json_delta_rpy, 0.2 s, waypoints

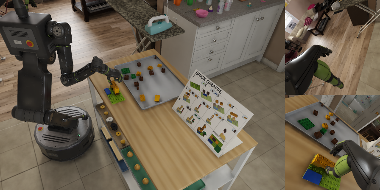R -25 -560 86, 5 2 -100, 61 -79 1, 41, tips 15 19 124, 24 75 125, 7 75 125, -10 41 60, -22 40 54. L 443 260 335, 0 0 -100, -100 0 0, 96, tips 15 12 123, 21 -106 124, 4 -106 125, -13 -107 122, -28 -104 102. Base. Camera -1135 -978 1070, 71 14 -69, 20 -98 0

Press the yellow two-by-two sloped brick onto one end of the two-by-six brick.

{"right": {"position": {"x": 30.7, "y": -38.1, "z": 11.8}, "rotation": {"roll": 0.0, "pitch": 0.0, "yaw": -3.5}, "grip": 0.44, "thumb": {"thumb_x": 0.0, "thumb_y": -1.0, "thumb_z": 0.0}, "index": {"index_x": 0.0, "index_y": 1.0, "index_z": 0.0}, "middle": {"middle_x": 0.0, "middle_y": 1.0, "middle_z": 0.0}, "ring": {"ring_x": 0.0, "ring_y": 0.0, "ring_z": 4.0}, "little": {"little_x": -0.2, "little_y": -0.1, "little_z": 2.6}}, "left": {"position": {"x": -0.2, "y": 0.0, "z": -0.1}}, "base": {"forward": 0.0, "left": 0.1, "turn_left": 0.0}}
